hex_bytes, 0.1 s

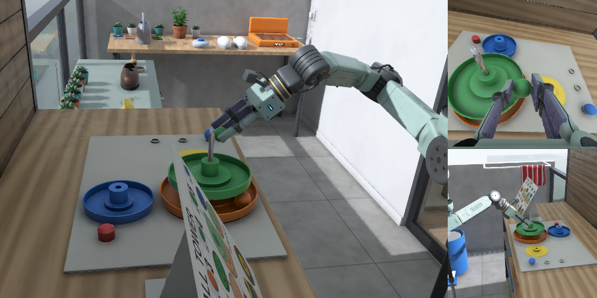R 24 402 971, -75 66 -8, -21 -13 97, 34. Base. Camera 543, 3 42 91, 100 -6 0

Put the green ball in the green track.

7DC7017748707ED786C76800800800
